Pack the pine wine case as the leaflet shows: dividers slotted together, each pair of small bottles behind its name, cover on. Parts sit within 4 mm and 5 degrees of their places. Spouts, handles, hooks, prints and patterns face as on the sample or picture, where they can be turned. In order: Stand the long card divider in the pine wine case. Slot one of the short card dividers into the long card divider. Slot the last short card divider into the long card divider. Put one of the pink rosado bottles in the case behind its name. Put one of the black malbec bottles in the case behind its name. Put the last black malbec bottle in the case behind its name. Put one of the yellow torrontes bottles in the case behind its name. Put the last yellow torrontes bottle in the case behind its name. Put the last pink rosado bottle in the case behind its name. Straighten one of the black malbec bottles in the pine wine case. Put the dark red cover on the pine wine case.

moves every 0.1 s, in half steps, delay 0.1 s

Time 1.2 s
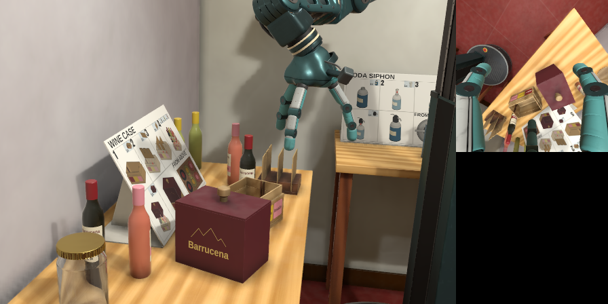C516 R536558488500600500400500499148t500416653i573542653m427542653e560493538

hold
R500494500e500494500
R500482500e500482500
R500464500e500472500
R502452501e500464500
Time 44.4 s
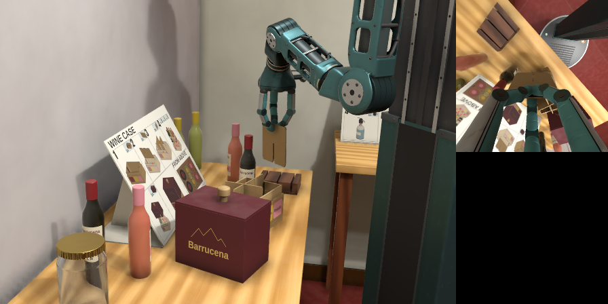C516 R528575572501600501509500400000t500494651i506503651m491505652e568541506

R464500440497464501500
R466502444499466502500
R471502453500472500500
R477504463500478500500
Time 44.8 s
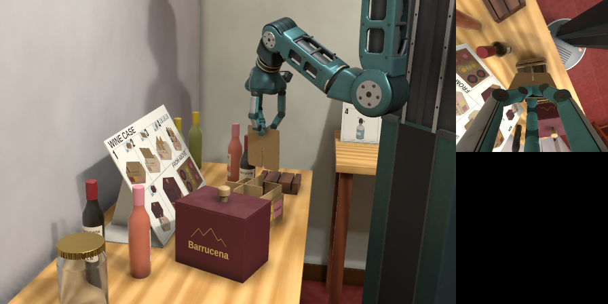C516 R521575559500600500535500406000t500494651i506503651m491505652e573541501

R485504476499486502500
R491502486497492501500
hold
R498500499
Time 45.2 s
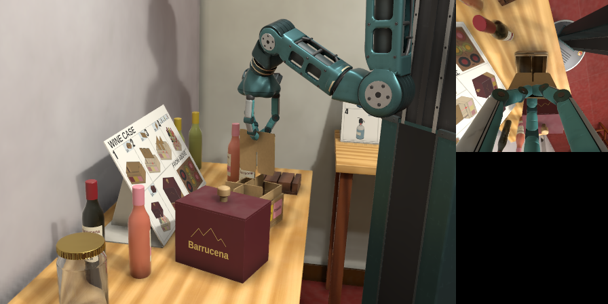C516 R517576553501600500546500411000t500494651i506503651m491505652e575540501

hold
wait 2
R499502502501500503500
R498504504499500506500
R499508502497502505500
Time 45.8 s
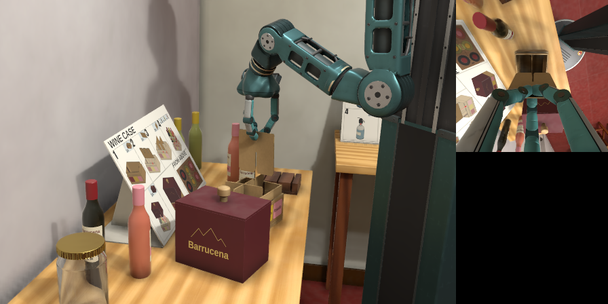C516 R516576553500600500547500412000t500494651i506503651m491505652e575540501

R499512502497502505500
R499526502
R502538501
R500546500
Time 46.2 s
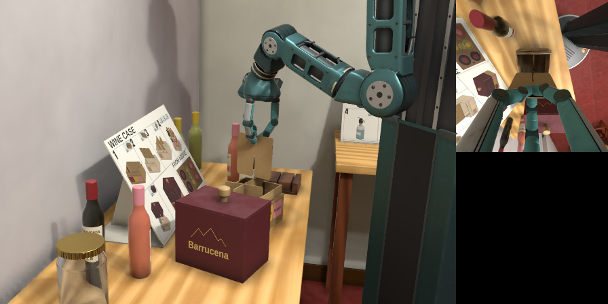C516 R516579553496600498546500411000t500494651i506503651m491505652e576540499

R500550500
R501552498
R501554498
R501552498
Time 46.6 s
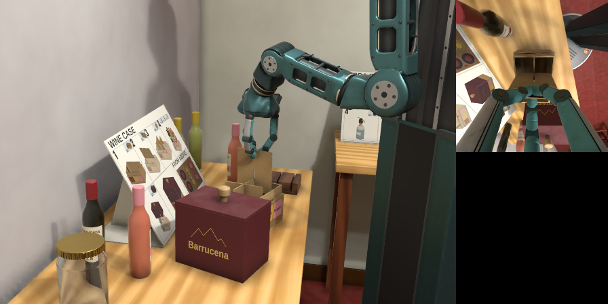C516 R516589553496600498546500411000t500494651i506503651m491505652e578540498

R501548498
R501540498
R501530498
R501518498
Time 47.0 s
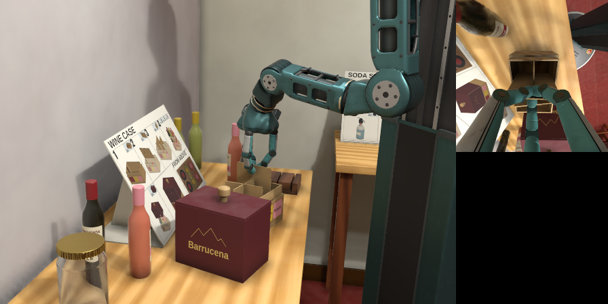C516 R516598553496600498546500411000t500496650i504502650m491505652e578540498

hold
hold
hold
hold
